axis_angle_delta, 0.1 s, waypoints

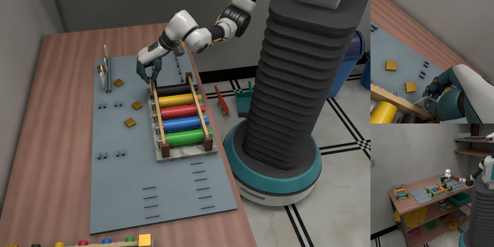R 535 -405 937, 4 -6 -100, 58 -81 8, 0, tips 15 40 124, 26 53 126, 7 55 125, -10 43 56, -22 42 51. Base. Camera 1210 128 1621, -59 -34 -73, -50 87 -1

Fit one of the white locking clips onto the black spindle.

position: -0.2 0.0 -0.8; rotation: 0.38 0.93 0.02 0.5; gripper: 0.1; thumb: 0.3 2.0 -0.8; index: -0.4 -1.2 -0.5; middle: -0.1 -1.0 -0.5; ring: 0.0 -0.1 0.0; little: 0.0 0.0 0.0
base: 0.0 0.1 0.0
